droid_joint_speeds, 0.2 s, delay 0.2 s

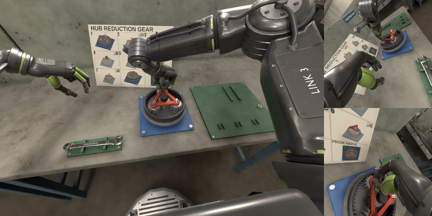R joints 113 10 -117 88 85 -92 128, 529 -82 105, -1 0 -100, 57 -82 0, 9, tips 14 34 124, 23 59 125, 7 56 124, -10 43 56, -22 42 51. L joints 60 54 -34 98 103 -83 -33, 479 223 170, 6 -17 -98, -34 93 -18, 26, tips 15 -27 124, 23 -67 126, 6 -67 125, -10 -40 66, -21 -39 59. Torso joints 351. Base. Head -9 50. Camera 99 -10 485, 63 -10 -77, -16 -99 0

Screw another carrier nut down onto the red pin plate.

[-0.04, -0.08, 0.02, -0.17, 0.11, -0.15, 0.18, 1.00, 0.000, 0.000, 0.000, 0.000, 0.000, 0.000, 0.000, 0.000, 0.000, 0.000, 0.000, 0.000, 0.000, 0.000, 0.000, 0.00, 0.00, 0.00, 0.00, 0.00, 0.00, 0.01, 0.73, 0.000, 0.000, 0.000, 0.000, 0.000, 0.000, 0.000, 0.000, 0.000, 0.000, 0.000, 0.000, 0.000, 0.000, 0.000, 0.000, 0.000, 0.000, 0.00, 0.00, 0.00]
